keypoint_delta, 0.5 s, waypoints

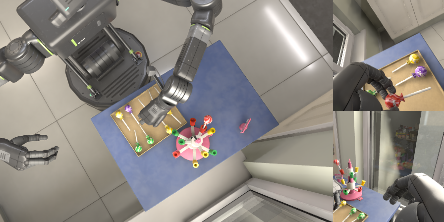R -358 836 37, 62 74 26, 68 -35 -64, 47, tips 15 16 124, 23 77 126, 7 78 125, -10 40 66, -21 39 60. L -70 1025 164, -5 99 10, 74 -3 68, 20, tips 15 -31 124, 24 -66 125, 6 -65 125, -10 -42 56, -22 -42 51. Camera 1899, -1 99 16, 100 1 0

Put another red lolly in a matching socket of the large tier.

R500500500497502502503498497m500500500r500500500l500500500 L506476534569489436606486444t502483495i499509498m500508497r500500500l500500500
